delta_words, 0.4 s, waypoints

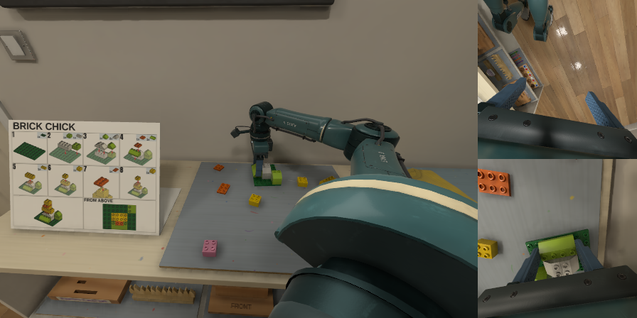R 69 398 573, -1 100 0, -4 0 100, 63. L -392 169 -153, 0 100 0, -66 0 -75, 110. Base. Head -49 32. Camera 445, 0 53 85, 100 0 0

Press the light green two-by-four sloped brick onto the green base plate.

R right 1 down 6 close 10 L up 1 B500500500
